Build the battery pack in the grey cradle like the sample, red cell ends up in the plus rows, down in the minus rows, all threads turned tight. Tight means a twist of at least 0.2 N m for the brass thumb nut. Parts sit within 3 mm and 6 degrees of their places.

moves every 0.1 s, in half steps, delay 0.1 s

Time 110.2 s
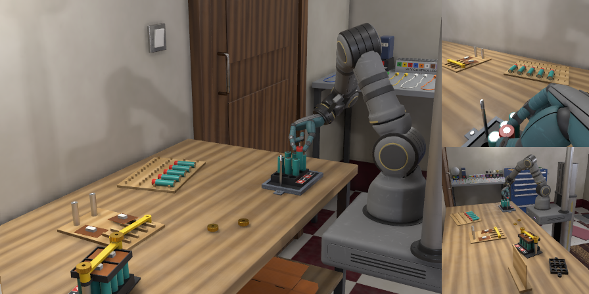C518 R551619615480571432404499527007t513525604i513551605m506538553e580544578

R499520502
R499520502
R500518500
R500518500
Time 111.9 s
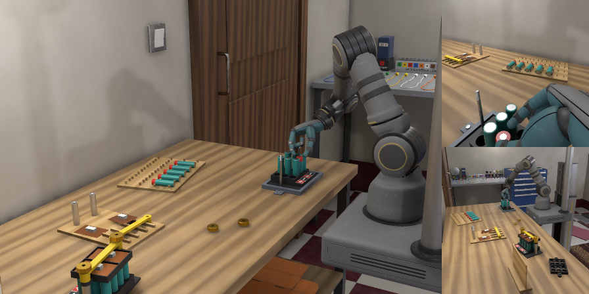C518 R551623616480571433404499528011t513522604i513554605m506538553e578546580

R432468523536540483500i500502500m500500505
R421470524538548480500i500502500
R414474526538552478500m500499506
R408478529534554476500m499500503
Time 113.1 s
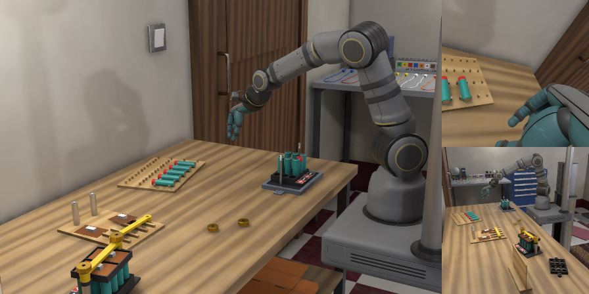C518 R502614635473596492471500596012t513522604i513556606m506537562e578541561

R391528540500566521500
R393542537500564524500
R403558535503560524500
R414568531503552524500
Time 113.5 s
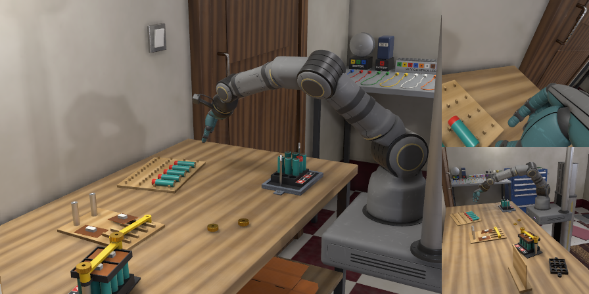C518 R485617641461592502505500600012t513522604i513556606m506536562e554556556

R439570521504538517500
R464562514504522511500
R486540507502510507500
R497520503500504503500
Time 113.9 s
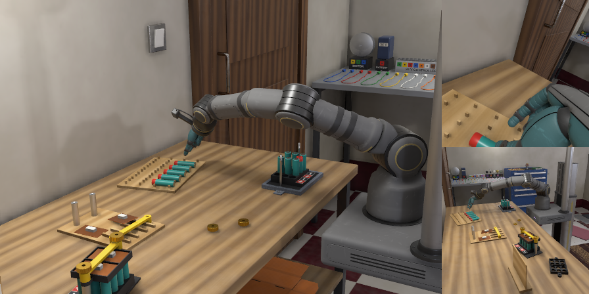C518 R472628645454587515531500595012t513522604i513556606m506536562e542574556

hold
R502500501
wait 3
R502498501
hold
R503498503
hold
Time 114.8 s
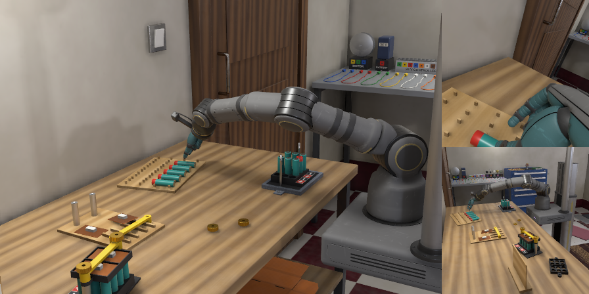C518 R472630646453587516532500595012t513522604i513556606m506536562e541576557

hold
hold
R494516498500498500500
R491532495
R488542495502498501500
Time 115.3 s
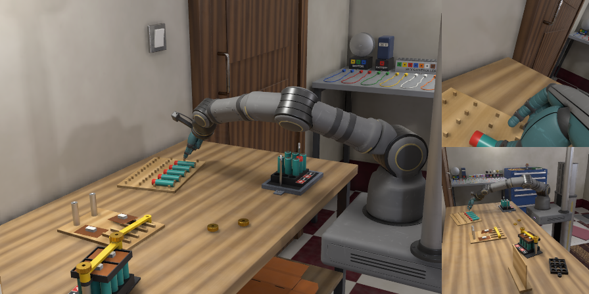C518 R472631646453587516532500595012t513522604i513556606m506536562e541576557

R490538499
R494524500
hold
R502502501
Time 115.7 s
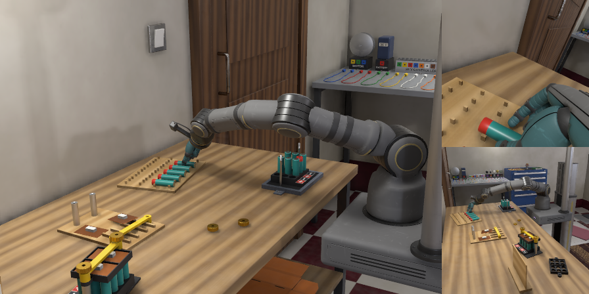C518 R470637645452586516531500595012t513522604i513556606m506536562e539580557

hold
hold
Rt500505500i500495500
hold
Rt500505500i500494500
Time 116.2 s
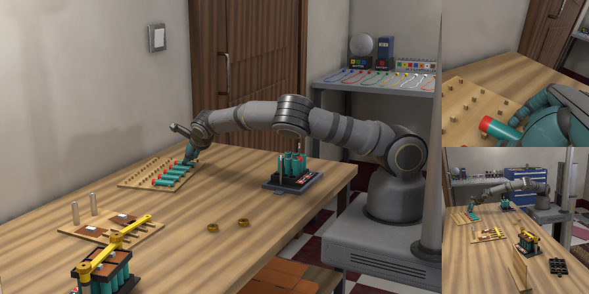C518 R470638645452586516531500595009t513523605i513554606m506536562e539580557

Rt500499500i500494500
Rt500503499i500496499
Rt500508498i501493497m500500498
Rt501513496i502490496m500500497
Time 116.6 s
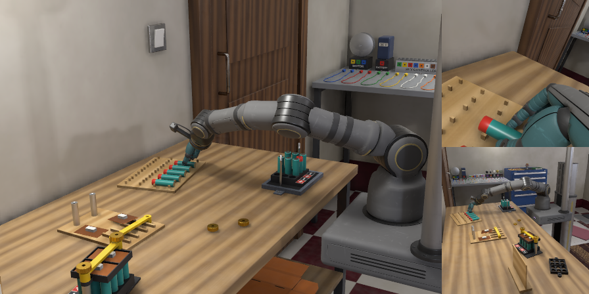C518 R470638645452586516531500595007t513524605i513551606m506536562e539580557

Rt501513496
R502488501498498499500i502490497m500500497
R506470502498496496500m500500497
R521454510496488489500t501511497
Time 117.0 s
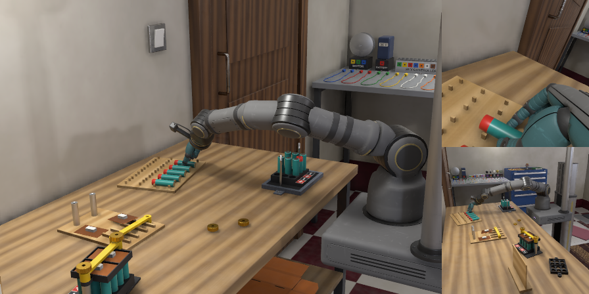C518 R470637645453587515531500595006t513525604i514551605m506536559e539580557

R542452518496476478500i501489496m500500497
R561456527494464468500
R574464531495456463500
R584472534496450465500m500500498
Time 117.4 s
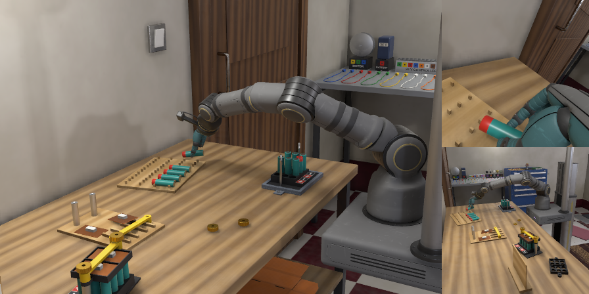C518 R476630647461592508519499598006t513526604i513551605m506537556e543572560

R593482536498446472500
R602490539499442483500
R605500538497440497500m500501498
R604508536495442512500e619434591
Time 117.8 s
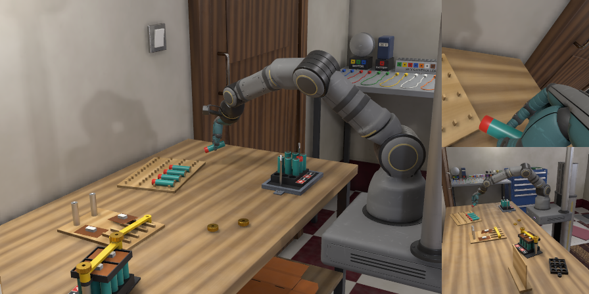C518 R495627654477597496483500599006t513525604i513551605m506537554e554558569

R597516535492446522500e623458597
R590522534489450528500e613484596
R583530533484454531500
R570534529484460531500
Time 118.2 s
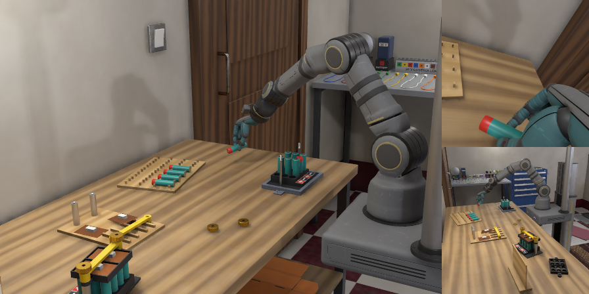C518 R511630659470594482453501588006t513525604i513551605m506538553e574550585

R550540522486470525500
R531542514491482516500
R513540506
R506530502497498503500
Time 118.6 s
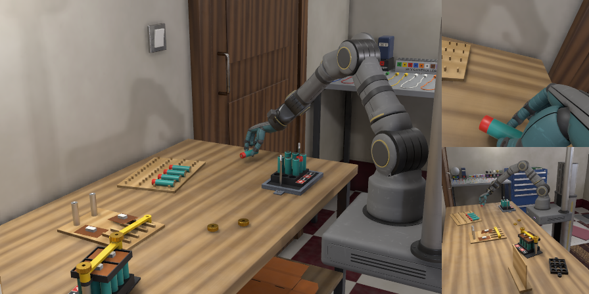C518 R519637662461587470439500579006t513525604i513551605m506538553e584554598

R500518500
hold
R500502500
hold
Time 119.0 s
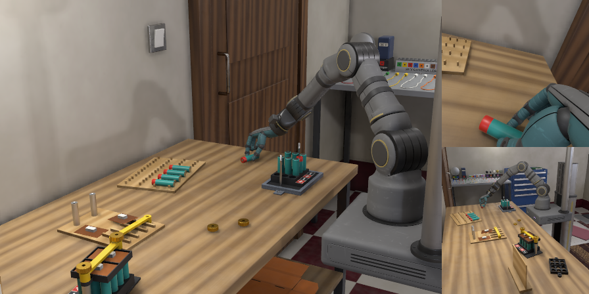C518 R520640662461587469438500579006t513525604i513551605m506538553e585556600

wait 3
R498500499
hold
hold
Rt501506498i501494498
Rt500501500i500499500
Rt500499500i500501500
Rt500498500i500502500
R500500500504500495500t500498500i500502500
